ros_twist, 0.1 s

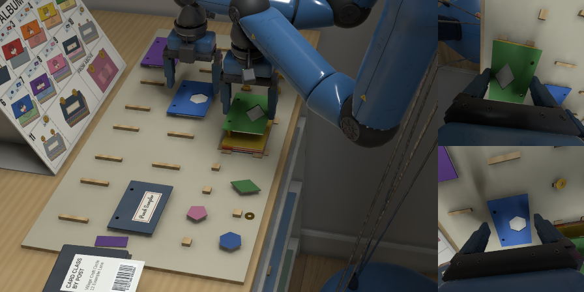R 545 -116 50, 0 0 -100, -100 -3 0, 94. L 396 -18 72, 0 0 -100, 100 4 0, 83. Base. Camera 105 1167 918, 23 -76 -61, -96 -27 -2

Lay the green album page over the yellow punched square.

right_twist: {linear: {x: 0.000, y: 0.000, z: 0.000}, angular: {x: 0.00, y: 0.00, z: 0.00}}
right_gripper: {position: 0.094}
left_twist: {linear: {x: 0.001, y: 0.001, z: -0.038}, angular: {x: 0.00, y: 0.00, z: 0.00}}
left_gripper: {position: 0.073}
cmd_vel: {linear: {x: 0.000, y: 0.000}, angular: {z: 0.00}}
